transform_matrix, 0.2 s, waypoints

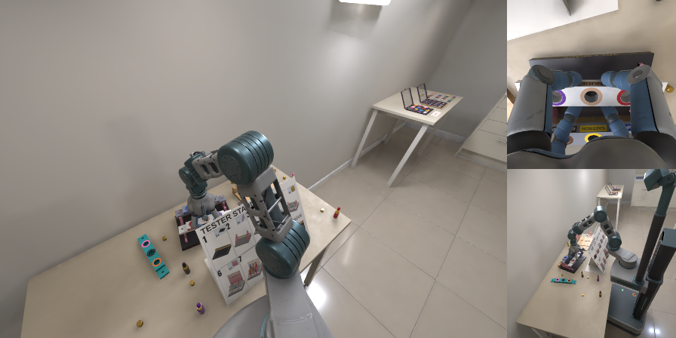R 535 104 94, 0 0 -100, 74 67 0, 49, tips 0 -33 156, 33 0 157, 0 35 157, -35 0 157. Base. Camera 18 127 759, 70 -33 -63, -43 -90 0
matrix: -0.672 0.740 -0.002 0.535 0.740 0.672 -0.003 0.104 -0.001 -0.004 -1.000 0.094; gripper: 0.049; thumb: 0.000 -0.033 0.156; index: 0.033 0.000 0.157; middle: 0.000 0.035 0.157; ring: -0.035 0.000 0.157
base: 0.000 0.000 0.000

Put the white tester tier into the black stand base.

matrix: -0.709 0.706 0.001 0.534 0.706 0.709 0.003 0.103 0.001 0.002 -1.000 0.081; gripper: 0.034; thumb: 0.000 -0.011 0.147; index: -0.001 0.001 0.139; middle: -0.002 -0.001 0.138; ring: 0.001 0.001 0.139
